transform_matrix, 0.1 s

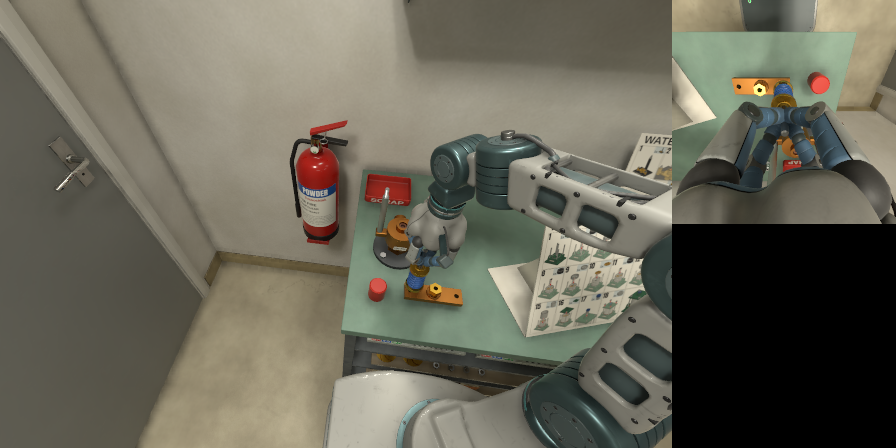R 396 31 1004, 0 0 -100, 72 70 0, 3, tips 0 -8 156, 9 0 157, 0 14 158, -13 0 157. Base. Camera 15 173 1559, 62 8 -78, 13 -99 0
matrix: -0.698 0.716 0.000 0.396 0.716 0.698 -0.004 0.031 -0.003 -0.003 -1.000 1.004; gripper: 0.003; thumb: 0.000 -0.008 0.156; index: 0.009 0.000 0.157; middle: 0.000 0.014 0.158; ring: -0.013 0.000 0.157
base: 0.000 0.000 0.000

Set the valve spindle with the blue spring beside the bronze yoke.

matrix: -0.698 0.716 0.001 0.402 0.716 0.698 -0.004 0.034 -0.004 -0.003 -1.000 0.995; gripper: 0.000; thumb: -0.001 0.011 0.144; index: -0.022 0.003 0.133; middle: -0.002 -0.024 0.128; ring: 0.022 0.003 0.129
